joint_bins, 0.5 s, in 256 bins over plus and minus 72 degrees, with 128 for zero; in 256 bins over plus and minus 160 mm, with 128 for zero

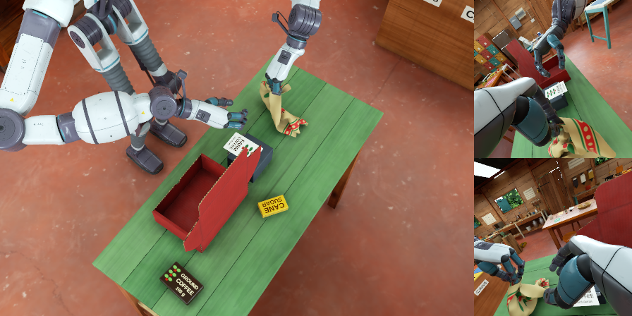R joints 51 66 -51 128 34 -31 101, 612 -126 213, 14 81 -57, 99 -17 1, 41, tips 21 27 153, 30 88 155, 6 89 155. L joints 105 43 -97 102 105 -47 -34, 661 37 187, 0 -2 -100, -11 99 -2, 0, tips 21 -41 152, 29 -58 153, 6 -57 152. Torso joints 506. Base. Camera 1159 -896 1565, -28 40 -87, 81 58 0

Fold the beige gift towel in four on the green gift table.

133 107 125 124 119 112 130 88 128 128 128 128 128 128 128 128 128 146 139 120 145 91 131 207 0 128 128 128 128 128 128 128 128 128 128 128 128 128
